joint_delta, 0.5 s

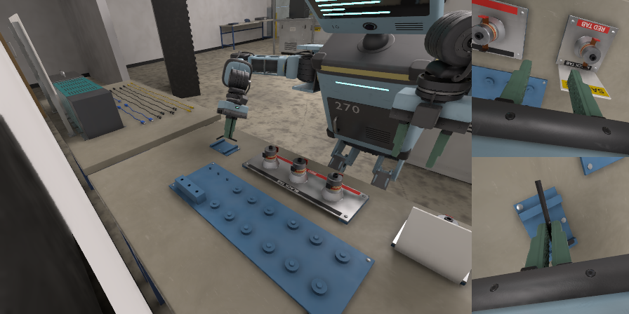R joints 125 78 -94 128 -106 66 -28, 486 -329 934, 47 13 -87, 87 -18 45, 6. L joints 140 47 -87 102 109 -105 57, 483 239 1074, -1 0 -100, 1 100 0, 48. Torso joints 374. Base. Camera 994 293 1347, -55 -64 -54, -72 69 -7

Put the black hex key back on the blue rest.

R479512484518419513435495 B500500500
